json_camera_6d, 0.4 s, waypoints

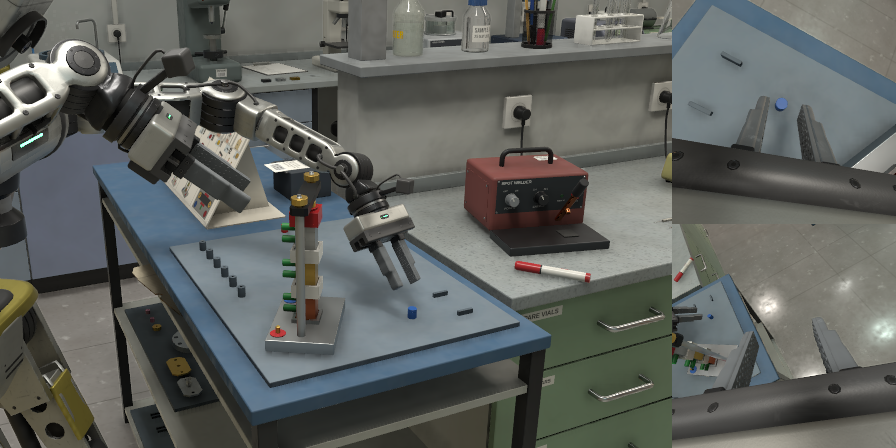R -111 -38 869, 78 55 30, 11 34 -93, 58. L 114 92 1299, 42 89 -20, -75 22 -62, 31. Base. Camera 607, 0 -94 -34
{"right": {"position": [-0.111, -0.038, 0.869], "rotation": [0.617, -0.760, -0.206, 0.111, 0.343, -0.933], "gripper": 0.058}, "left": {"position": [0.114, 0.092, 1.299], "rotation": [0.506, -0.412, -0.758, -0.753, 0.217, -0.621], "gripper": 0.031}, "base": [0.000, 0.000, 0.000]}

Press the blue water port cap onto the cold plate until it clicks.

{"right": {"position": [-0.111, -0.037, 0.868], "rotation": [0.619, -0.758, -0.206, 0.107, 0.341, -0.934], "gripper": 0.058}, "left": {"position": [0.114, 0.093, 1.300], "rotation": [0.506, -0.412, -0.758, -0.753, 0.217, -0.621], "gripper": 0.031}, "base": [0.000, 0.000, 0.000]}
